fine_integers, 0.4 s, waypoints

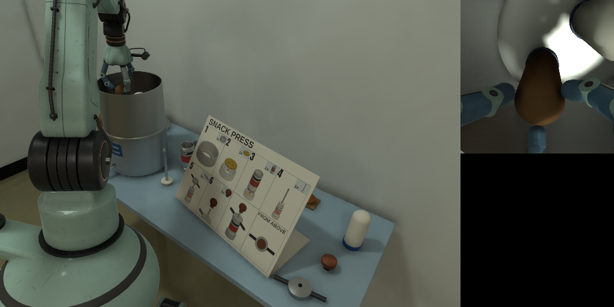R 483 194 296, 4 7 -100, -98 18 -3, 49, tips 0 -32 146, 30 16 146, -27 15 147. Base. Camera -447 -391 727, 81 16 -56, 22 -97 4
48286,19444,29606,-19620,23553,423,4895,0,-3170,14574,3048,1599,14638,-2722,1545,14650,0,0,0

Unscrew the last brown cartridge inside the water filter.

48266,19420,29816,-6838,30131,810,5297,0,-3410,14625,3048,1699,14638,-3017,1745,14651,9,12,0
